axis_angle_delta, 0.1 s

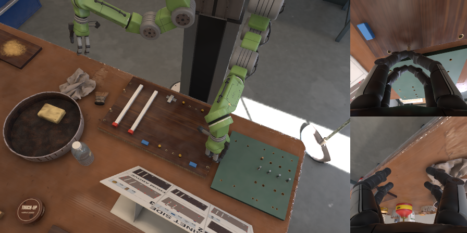R 216 -595 95, 24 -24 -94, 68 73 -1, 72, tips 18 -44 146, 18 44 146, -18 44 146, -18 -44 146. L 546 184 59, 6 16 -99, -92 39 0, 0, tips 18 5 147, 18 -7 147, -18 -7 146, -18 5 147. Base. Camera 983 112 1064, -48 -12 -87, -30 95 3

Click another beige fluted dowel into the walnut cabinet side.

right position: 0.0 0.0 0.0; gripper: 7.3; thumb: 0.0 0.0 0.0; index: 0.0 0.0 0.0; middle: 0.0 0.0 0.0; ring: 0.0 0.0 0.0
left position: -0.1 0.1 -0.6; rotation: 0.07 1.00 -0.01 0.1; thumb: 0.0 -0.7 -0.3; index: 0.0 1.0 -0.4; middle: 0.0 0.9 -0.3; ring: 0.0 -0.9 -0.4
base: 0.0 0.0 0.0
